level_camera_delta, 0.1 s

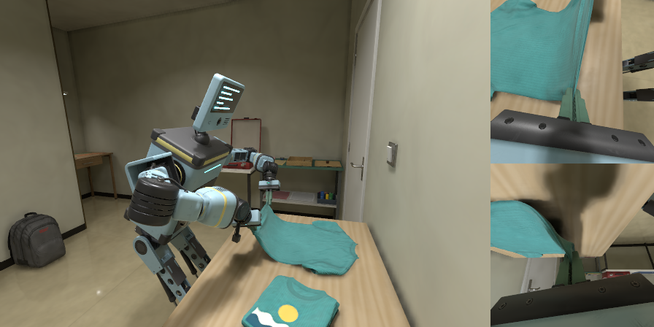R 23 448 869, 30 70 65, -95 18 26, 3. L 116 459 1161, -10 79 -60, -94 13 33, 3. Base. Camera 1346, 0 20 98, 100 2 0

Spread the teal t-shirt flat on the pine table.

R477523507499500504498 L477522508502500503497 B500500500
